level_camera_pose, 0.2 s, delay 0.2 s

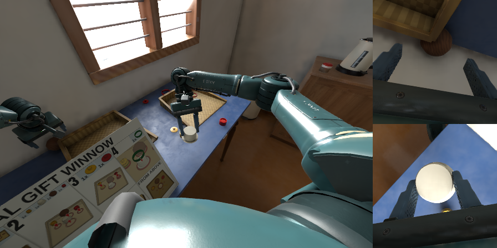R 13 412 369, 15 86 -49, -95 -1 -30, 52. L -562 440 362, -40 88 25, -52 1 -85, 94. Base. Camera 538, 0 71 70, 100 0 0
R503603342515586451405499470052 L359610340460588525448501415094 B500500500

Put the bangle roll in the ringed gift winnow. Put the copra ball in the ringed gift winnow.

R503603342515586451405499470049 L358611342457587526450501413094
